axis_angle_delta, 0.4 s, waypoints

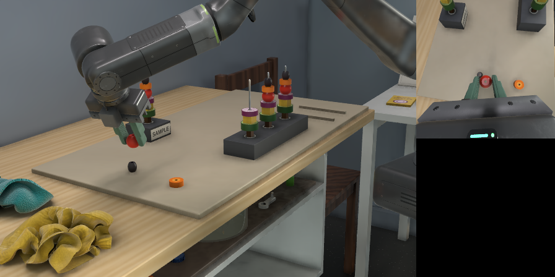R 475 506 95, 25 -43 -87, -87 -50 0, 28. Base. Camera -525 1080 461, 75 -58 -31, -62 -79 -3

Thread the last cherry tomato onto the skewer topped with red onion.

position: -1.0 -9.4 5.0; rotation: -0.17 0.98 -0.08 0.4; gripper: 2.8
base: 0.0 0.0 0.0
